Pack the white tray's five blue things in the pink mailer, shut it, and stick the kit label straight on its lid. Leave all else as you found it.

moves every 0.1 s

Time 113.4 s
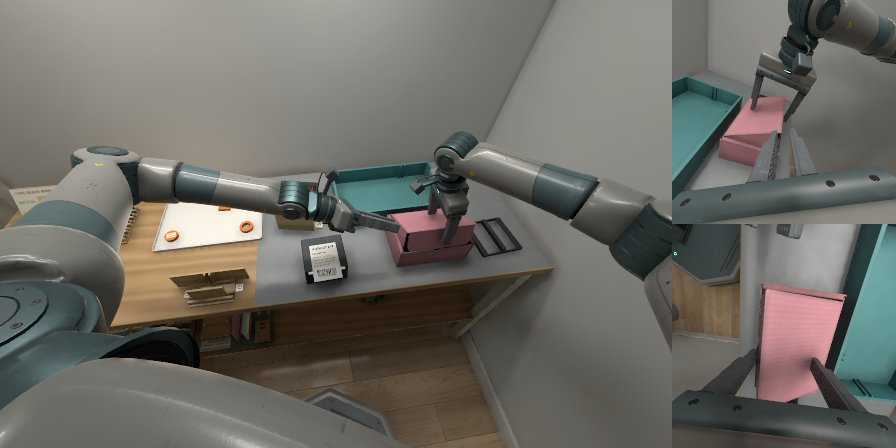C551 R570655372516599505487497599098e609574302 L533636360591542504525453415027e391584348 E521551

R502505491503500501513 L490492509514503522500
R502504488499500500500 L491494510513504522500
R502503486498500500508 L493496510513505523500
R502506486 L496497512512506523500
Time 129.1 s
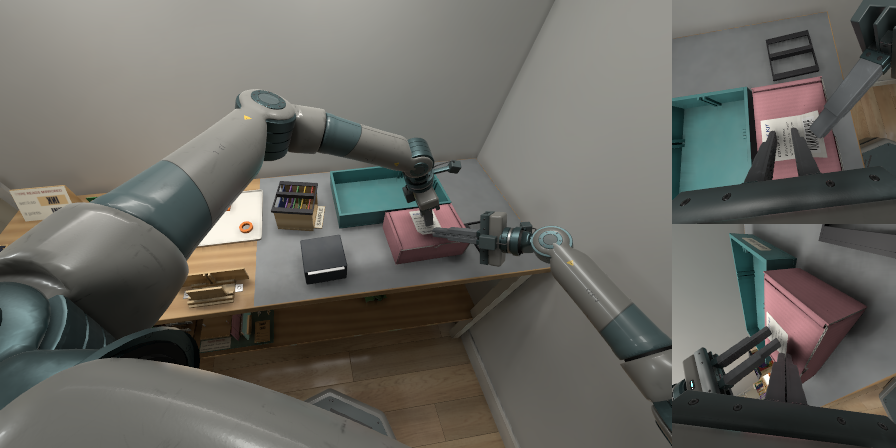C551 R567657370430549551510578438000e626617251 L565660384536593509516503401027e462567363 E521551

R498492500
R498491496
R499489492
R501488487
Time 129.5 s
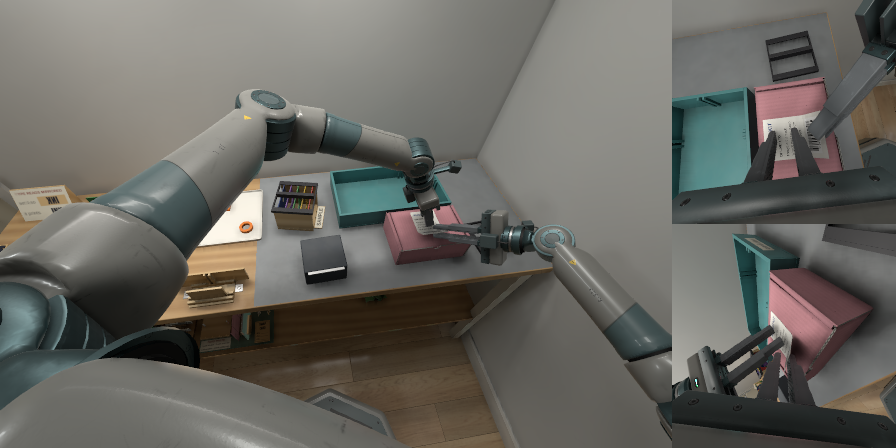C551 R566655370430549551510578439013e627617251 L565660384536593508516503401027e463567362 E521551

R502485482
R503481478
R503477474 L499499500
R504468468 L499492498
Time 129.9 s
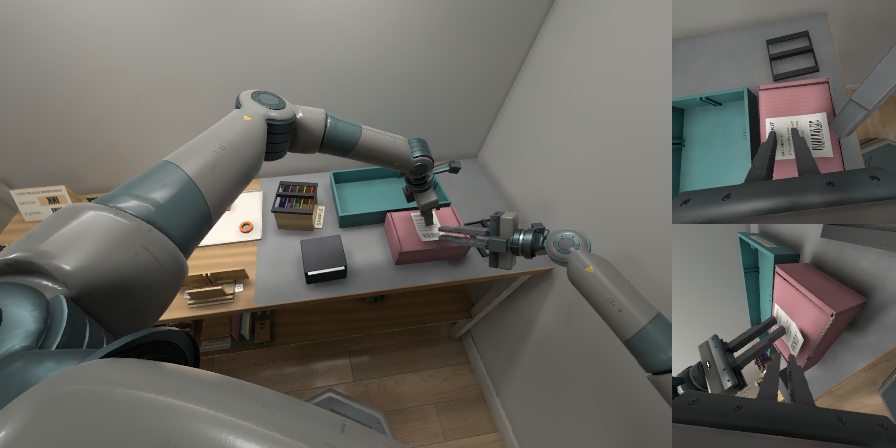C551 R567649363430549552510579439013e631614246 L565660384536593509516503401027e463567363 E521551

R506460462 L500483494
R506451458 L501477486
R506447456 L502477477
R504448461 L502487474
